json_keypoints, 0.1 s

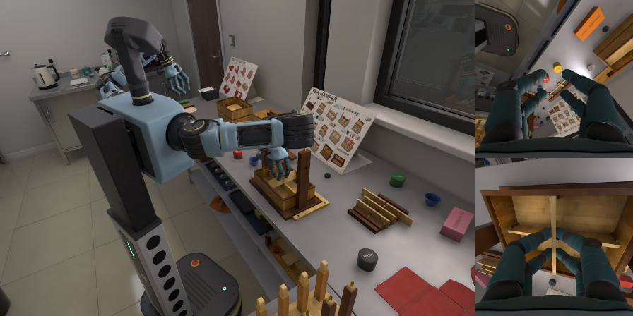R 399 -294 84, -10 -27 -96, 34 90 -29, 0, tips 19 -8 130, 19 7 130, -19 8 131, -19 -8 130. L 411 297 344, 23 -18 -96, 93 32 16, 22, tips 19 19 131, 19 -19 131, -19 -19 131, -19 19 131. Base. Camera -326 -795 753, 59 60 -54, 67 -73 -9
{"right": {"points": [410.9, -261.5, 198.4, 396.0, -303.2, 86.4, 402.7, -285.2, 80.7], "thumb": [18.6, -7.7, 129.6], "index": [18.6, 7.4, 130.3], "middle": [-18.6, 7.6, 130.5], "ring": [-18.6, -7.6, 130.4]}, "left": {"points": [383.8, 319.5, 458.3, 430.8, 304.2, 346.9, 391.8, 290.6, 340.2], "thumb": [18.7, 19.2, 131.3], "index": [18.6, -18.8, 130.8], "middle": [-18.6, -18.8, 131.1], "ring": [-18.6, 18.8, 131.3]}, "base": [0.0, 0.0, 0.000]}

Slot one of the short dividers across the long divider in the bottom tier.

{"right": {"points": [405.5, -277.3, 198.6, 395.2, -305.7, 82.0, 402.1, -287.3, 78.7], "thumb": [18.6, 15.4, 115.6], "index": [18.6, -29.8, 100.9], "middle": [-18.6, -30.3, 99.6], "ring": [-18.6, 29.4, 101.0]}, "left": {"points": [383.9, 319.4, 458.2, 431.1, 304.2, 346.9, 391.9, 290.6, 340.1], "index": [18.6, -18.8, 130.7], "middle": [-18.6, -18.8, 131.2], "ring": [-18.6, 19.6, 131.3]}, "base": [0.0, -0.1, 0.000]}
